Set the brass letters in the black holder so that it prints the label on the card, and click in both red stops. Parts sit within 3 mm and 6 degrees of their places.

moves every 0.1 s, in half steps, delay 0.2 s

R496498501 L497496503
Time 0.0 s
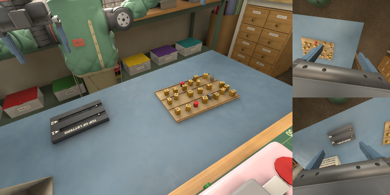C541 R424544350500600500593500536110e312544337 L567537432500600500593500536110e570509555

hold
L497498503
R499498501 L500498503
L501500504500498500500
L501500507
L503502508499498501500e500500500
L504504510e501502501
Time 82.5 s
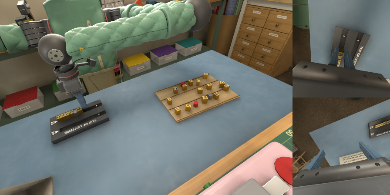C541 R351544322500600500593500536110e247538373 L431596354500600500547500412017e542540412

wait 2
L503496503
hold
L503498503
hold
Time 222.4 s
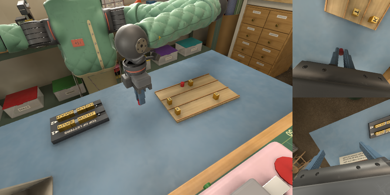C541 R351544322500600500593500536110e247538373 L480594349501600501546500411016e567542440

L393500498e443496427
L401502498e443496432
L412506498
L439504499
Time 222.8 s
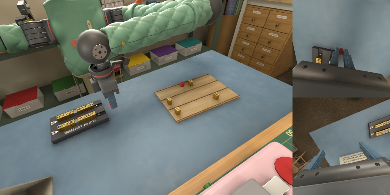C541 R351544322500600500593500536110e247538373 L456595348501600501546501411016e555540425

L463504500
L484502501
L494500503
hold
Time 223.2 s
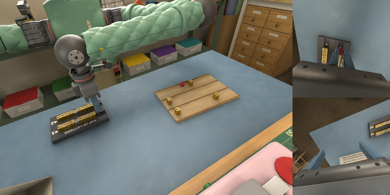C541 R352544322500600500593500536110e247538373 L446596347501600501546501411016e549540419

hold
hold
hold
hold
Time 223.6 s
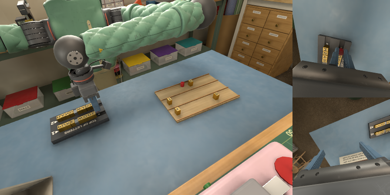C541 R351544322500600500593500536110e247538373 L446596347501600501546501411016e549541419

hold
L503496503
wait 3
L501502501500498500500
L503508503
L501514504
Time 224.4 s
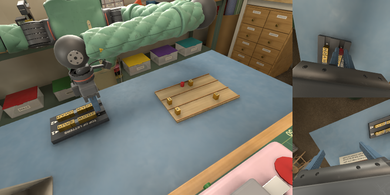C541 R351544322500600500593500536110e247538373 L446596347501600501546501411016e549541419

L500518503
L500518503
L500514503
L501510501
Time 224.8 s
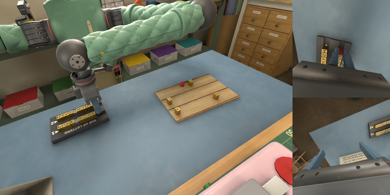C541 R351544322500600500593500536110e247538373 L446600347501600501547501412016e550543419

L501508501
L500506503
L500506503
hold
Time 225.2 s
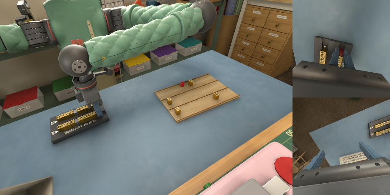C541 R351544323500600500593500536110e247538373 L446603347501600501547501412016e550545418

L501502501
hold
hold
L501498501
L501496501
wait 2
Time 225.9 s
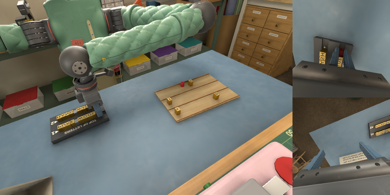C541 R351544322500600500593500536110e247538373 L446603347501600501547501412016e550545418

R501496504
hold
hold
L501494501500500500514
L501494501500500500509
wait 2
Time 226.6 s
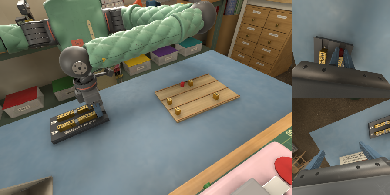C541 R351544322500600500593500536110e247538373 L446603347501600502547501412017e550545418

L500494503
L500486503
L503474503e494486497
L504466504
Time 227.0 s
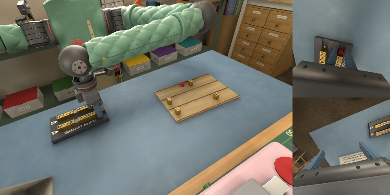C541 R352544322500600500593500536110e247538373 L446602347501600501547501412025e550544418

L520466511
L544472521
L574480534
L601490546e564508575
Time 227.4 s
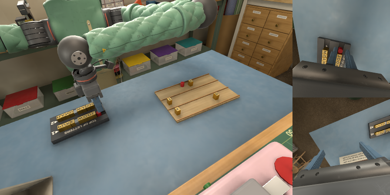C541 R351544322500600500593500536110e247538373 L451595349501600501547501412025e553541423

L612496552e568510587
L616496553e567514594
L619496556e564518600
L616496553e559516603
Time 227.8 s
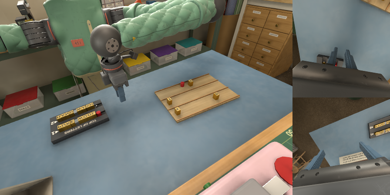C541 R352544323500600500593500536110e247538373 L475594360500600501547501412025e569542444

L619496553
L618496555
L616496553e539520600
L619502556e535516607
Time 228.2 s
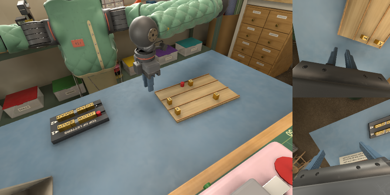C541 R352544323500600500593500536110e247538373 L500594372500600501547501412025e580546468

L609506552
L599508545
L578510535
L551512525
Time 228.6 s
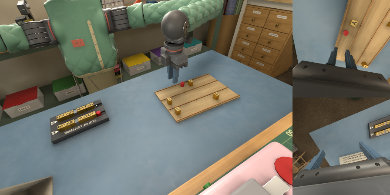C541 R352544323500600500593500536110e247538373 L524595383500600501547501412025e587550492

L528510514
L511504506
L503500503
hold
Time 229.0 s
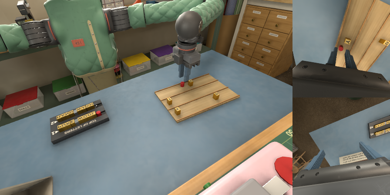C541 R352544323500600500593500536110e247538373 L532598387500600501547501412025e588552499

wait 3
L499498501
L496498501
hold
hold
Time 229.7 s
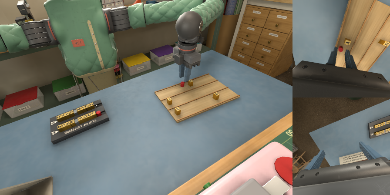C541 R352544323500600500593500536110e247538373 L532598387501600501547501412025e588552499

hold
L499500501
L499506501
L500514503
L500520503e500502494
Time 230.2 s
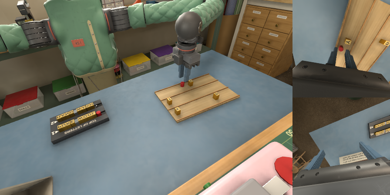C541 R352544323500600500593500536110e247538373 L532598387501600501547501412025e588553499

L501520501
L500518500
L499512501
L500504503500502500484
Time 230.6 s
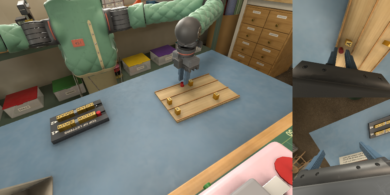C541 R352544323500600500593500536110e247538373 L532602387501600501547501412025e588553499

L500500503
hold
hold
L500496503
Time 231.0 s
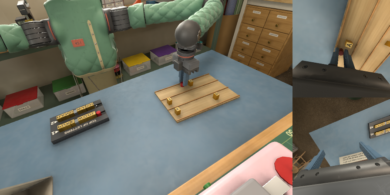C541 R352544323500600500593500536110e247538373 L532605387501600501546501411015e588554499

L500486503
L499474501
L499462501
L496454499
L482456496
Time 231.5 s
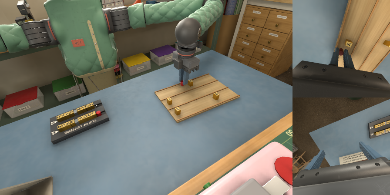C541 R352544323500600500593500536110e247538373 L532601387500600502546501411015e588553499

L462468490
L433484482e490484439
L409494475e484482419
L394498471e478484405
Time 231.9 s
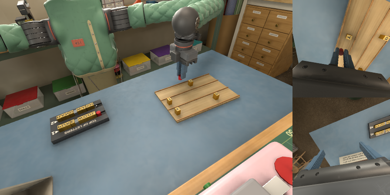C541 R352544323500600500593500536110e247538373 L526593385501600501546501411015e587549492

L387498470e473486397
L388496471e468484398
L385498471499500501500
L387500470
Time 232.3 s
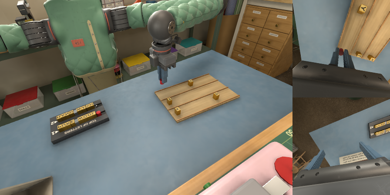C541 R352544322500600500593500536110e247538373 L502593378501600502546501411015e581545471

L388498468e451492393
L388498468e444486394
L390498469e440488399
L391500471e437496401
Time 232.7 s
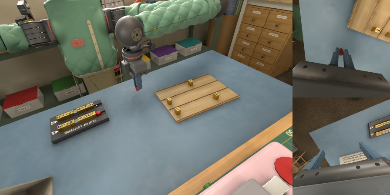C541 R352544322500600500593500536110e247538373 L477594370501600502546501411015e571542448

L392500472e430494403
L401504475
L415506478
L442504485
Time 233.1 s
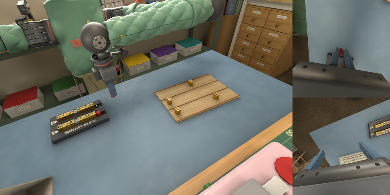C541 R351544322500600500593500536110e247538373 L456594363501600502546501411015e560539432

L463504492
L484502499
L496500501
hold
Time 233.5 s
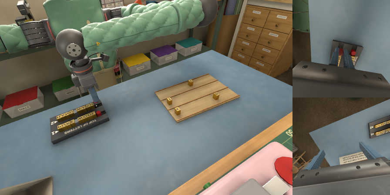C541 R352544322500600500593500536110e247538373 L441596359501600501546501411015e551540420

hold
hold
hold
hold
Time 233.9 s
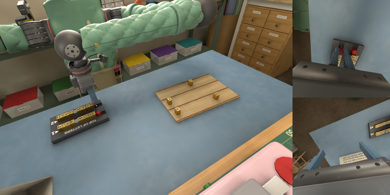C541 R351544322500600500593500536110e247538373 L441596359500600501546501411015e550540420

L503496503
hold
L501498504
hold
hold
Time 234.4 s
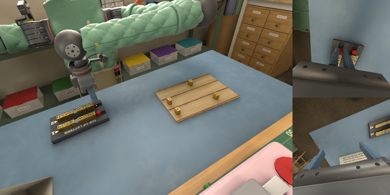C541 R351544323500600500593500536110e247538373 L441596359500600501546501411015e550540420

L503500503500498500500
L503502503
L503508503
L501514501
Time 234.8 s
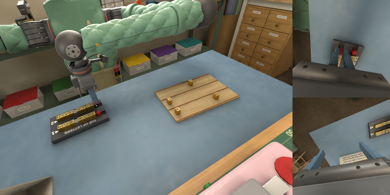C541 R351544323500600500593500536110e247538373 L441597359500600501547501412015e551540420

L500514503
L499508501e491502492
L499504501e493500493
L499502501e497508494
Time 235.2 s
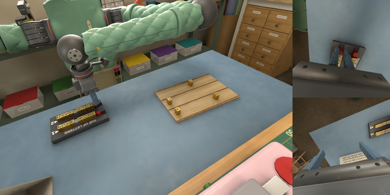C541 R352544322500600500593500536110e247538373 L441600359500600501547501412015e551542420

L500504503
L501504501
L501506501
L500508503
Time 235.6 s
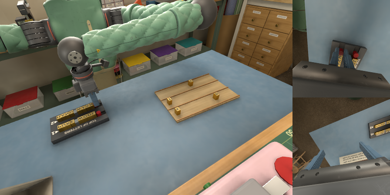C541 R352544323500600500593500536110e247538373 L441601359501600502547501412015e551542420

L500508503
L501506501
L501504501
hold
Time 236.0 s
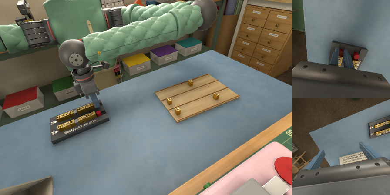C541 R352544323500600500593500536110e247538373 L441603359500600502547501412015e551543420

hold
L500498500
L500494500
hold
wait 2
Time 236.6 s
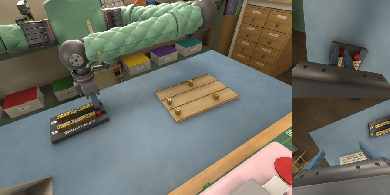C541 R352544322500600500593500536110e247538373 L441603359501600502547501412015e551543420

hold
L500498503500500500500
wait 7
L500498503500500500515
L500498503500500500509
hold
hold
hold
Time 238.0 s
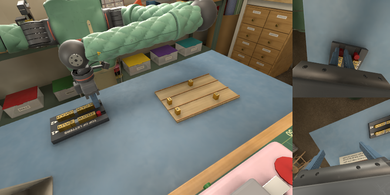C541 R351544322500600500593500536110e247538373 L441603359501600502547501412030e550543419

L503496503
L501494501
L500486500
L500474500497500500500
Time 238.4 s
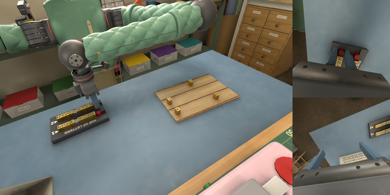C541 R351544323500600500593500536110e247538373 L441603359501600502547501412024e550543420

L501458501
L504444501499500501516
L514436500
L525430497500500500536e504472513
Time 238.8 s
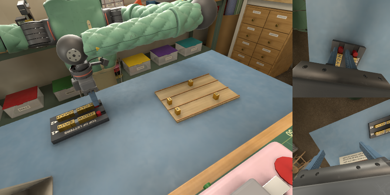C541 R352544322500600500593500536110e247538373 L441596359501600501547500412024e551539421

L535426496e507466518
L541428496500500500520
L542434494
L540444494
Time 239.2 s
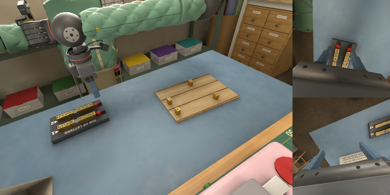C541 R352544323500600500593500536110e247538373 L447581358501600501547500412070e553532426

L530460496
L518474498
L510486501
hold
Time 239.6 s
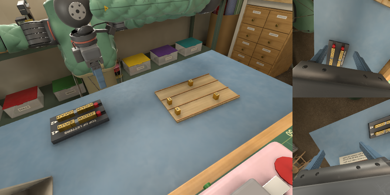C541 R352544323500600500593500536110e247538373 L454571356500600501547501412080e556529430

hold
hold
hold
hold
